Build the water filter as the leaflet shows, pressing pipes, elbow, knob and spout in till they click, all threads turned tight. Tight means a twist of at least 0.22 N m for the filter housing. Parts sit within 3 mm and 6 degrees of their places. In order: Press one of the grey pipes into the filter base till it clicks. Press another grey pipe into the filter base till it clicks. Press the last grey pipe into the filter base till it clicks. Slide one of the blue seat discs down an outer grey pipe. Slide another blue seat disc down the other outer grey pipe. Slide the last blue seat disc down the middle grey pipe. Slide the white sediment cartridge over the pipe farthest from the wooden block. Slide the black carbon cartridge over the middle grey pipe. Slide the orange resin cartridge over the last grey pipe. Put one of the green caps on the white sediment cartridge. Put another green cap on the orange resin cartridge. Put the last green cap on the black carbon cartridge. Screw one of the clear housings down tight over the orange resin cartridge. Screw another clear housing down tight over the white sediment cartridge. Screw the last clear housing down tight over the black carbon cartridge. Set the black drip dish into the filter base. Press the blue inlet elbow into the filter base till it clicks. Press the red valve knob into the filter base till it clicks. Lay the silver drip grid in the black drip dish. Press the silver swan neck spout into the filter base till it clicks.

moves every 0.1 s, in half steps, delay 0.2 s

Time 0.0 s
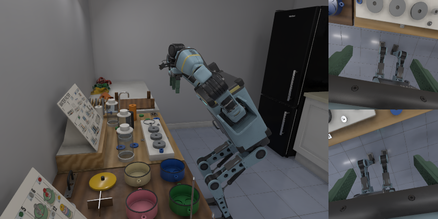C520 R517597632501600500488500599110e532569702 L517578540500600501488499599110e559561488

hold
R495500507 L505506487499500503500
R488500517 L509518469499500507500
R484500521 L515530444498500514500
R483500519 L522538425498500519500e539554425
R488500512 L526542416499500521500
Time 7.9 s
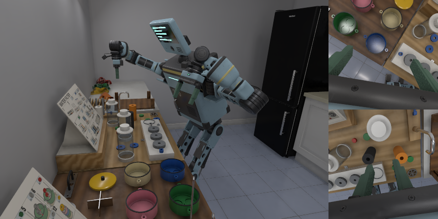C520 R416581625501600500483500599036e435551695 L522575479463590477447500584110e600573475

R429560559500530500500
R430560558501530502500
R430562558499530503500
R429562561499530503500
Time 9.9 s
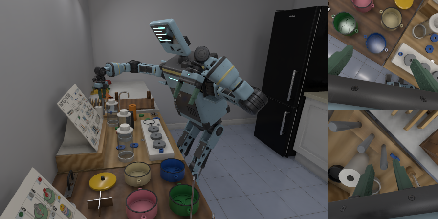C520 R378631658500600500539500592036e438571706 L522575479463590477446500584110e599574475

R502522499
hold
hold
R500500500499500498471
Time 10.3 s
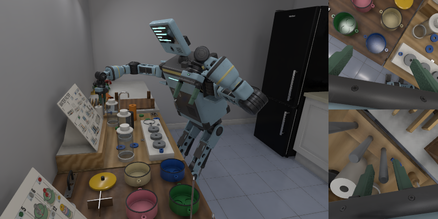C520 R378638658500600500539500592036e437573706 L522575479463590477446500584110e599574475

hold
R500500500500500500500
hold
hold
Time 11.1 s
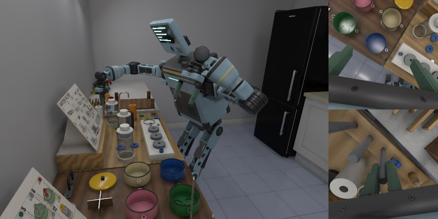C520 R378636658500600500539500592014e438573706 L522575479463590477446500584110e599574475

R510404493
R523402487
R536404478
R553416468
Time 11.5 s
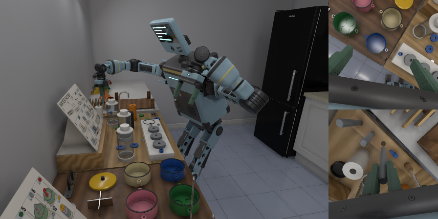C520 R380619657500600500539500592014e438568707 L522575479463590477446500584110e600573475

R567434459
R578454451
R586470448499502498500
R590484443e502490499
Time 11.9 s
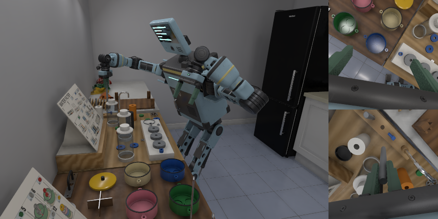C520 R392602650500600500539500592014e439564708 L522575479463590477446500584110e600573475

R592494442e498484492
R589502441
R589504441
R589502437
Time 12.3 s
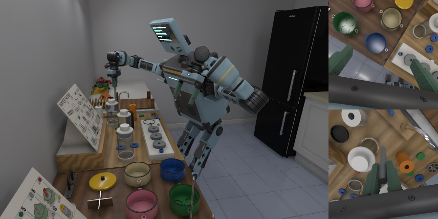C520 R414599636500600500540500592014e439561707 L522575479463590477446500584110e600573475

R587502436
R586502430e477476449
R581502430e477472438
R581502428e477470429
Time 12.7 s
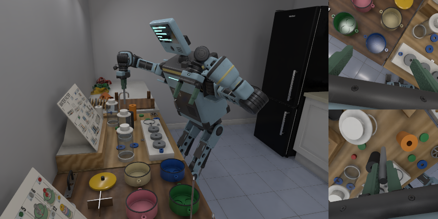C520 R431600624500600500540500592014e436559701 L522575479463590477446500584110e600573475

R579502424
R574502422
R572500419
R571502417e492472397
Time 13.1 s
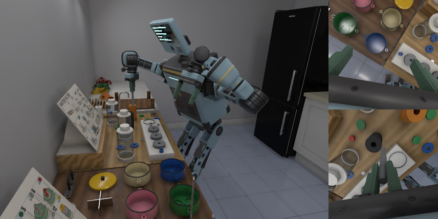C520 R448600609500600501540499592014e431552685 L522575479463590477446500584110e600573475

R568502416e500474394
R565500413498500501500e508476392
R563502410e513480394
R559504411e520488395
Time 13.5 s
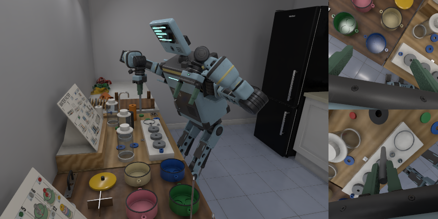C520 R465600588500600500540500592014e430545656 L522575479463590477446500584110e600573475

R559500411e529488395
R558502412e534492401
R558504410e539496406
R558520412e543506406
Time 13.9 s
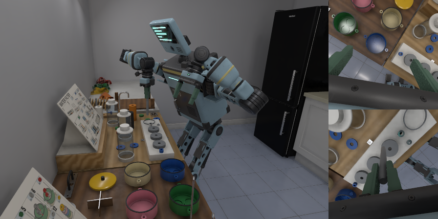C520 R478601569500600500540500592014e436543633 L522575479463590477446500584110e600573475

R552538419e541516416
R539562439
R525580459
R512574479
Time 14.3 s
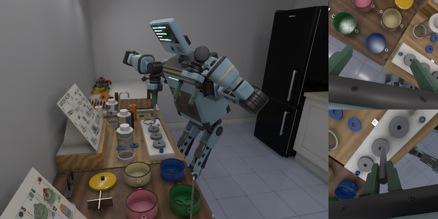C520 R489608552500600501540499592014e445546615 L522575479463590477446500584110e600573475

R503554492
R500530500
hold
hold
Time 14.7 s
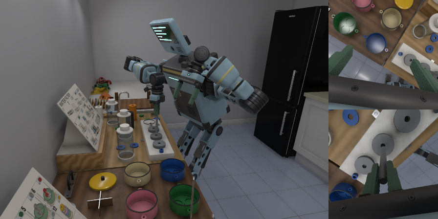C520 R491620549500600500540500592014e446552611 L522575479463590477446500584110e600573475

hold
R497502499
R497506499
R497510499
R497510499502500499500
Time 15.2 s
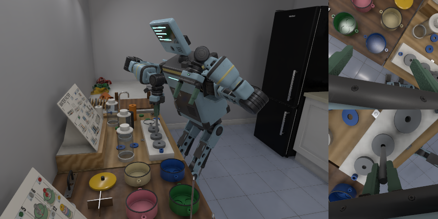C520 R490621549500600500540500592014e446553611 L522575479463590477446500584110e600573475

R497510499
R498510501
R498510501
R500512500
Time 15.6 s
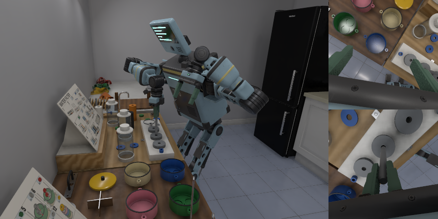C520 R490623549500600501540499592014e446554610 L522575479463590477446500584110e600573475

R500512500
R500510500
R500510500
R500512500
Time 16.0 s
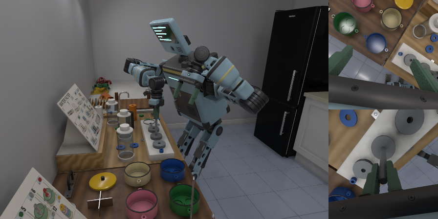C520 R490626549500600501540499592014e446556610 L522575479463590477446500584110e600573475

R500512500
R500510500
R500510500
R500510500
